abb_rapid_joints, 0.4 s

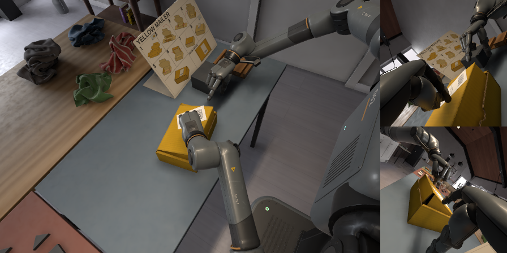R joints 41 68 -76 75 -9 56 59, 540 -217 99, 9 50 -86, 15 85 50, 65, tips 17 -9 123, 29 101 125, 6 44 75, -13 40 67. L joints 4 20 -41 116 6 -41 12, 522 -26 128, 37 -29 -88, -68 57 -47, 0, tips 11 -51 117, 22 -34 116, 6 -45 67, -13 -42 58. Torso joints 731. Base. Camera 230 311 794, 37 -41 -83, -83 -55 -10
T_ROB_R: MoveAbsJ [40.6,68.2,-75.6,74.9,-9.2,56.4,58.8], vmax, fine, tool0;
T_ROB_R: g_MoveTo 65.0;
T_ROB_R: Set_thumb [16.7,-8.9,123.0];
T_ROB_R: Set_index [28.6,101.3,124.8];
T_ROB_R: Set_middle [5.6,43.9,74.9];
T_ROB_R: Set_ring [-13.1,40.4,66.9];
T_ROB_L: MoveAbsJ [4.4,20.2,-40.9,116.0,6.4,-40.8,12.4], vmax, fine, tool0;
T_ROB_L: g_MoveTo 0.0;
T_ROB_L: Set_thumb [11.2,-51.3,116.9];
T_ROB_L: Set_index [22.4,-33.6,115.7];
T_ROB_L: Set_middle [5.6,-44.7,66.6];
T_ROB_L: Set_ring [-13.5,-42.1,58.1];
Set_torso [730.5];
Set_base [0.0,0.0,0.0];

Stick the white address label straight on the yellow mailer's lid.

T_ROB_R: MoveAbsJ [40.5,65.5,-76.0,73.0,-9.4,55.5,58.1], vmax, fine, tool0;
T_ROB_R: Set_thumb [16.7,-9.2,122.9];
T_ROB_R: Set_index [29.0,101.2,124.8];
T_ROB_R: Set_middle [5.6,43.6,74.5];
T_ROB_R: Set_ring [-13.1,40.4,67.0];
T_ROB_L: Set_thumb [12.1,-37.8,123.2];
T_ROB_L: Set_index [23.6,-48.5,122.2];
T_ROB_L: Set_middle [5.6,-44.7,64.3];
T_ROB_L: Set_ring [-13.5,-43.0,56.2];
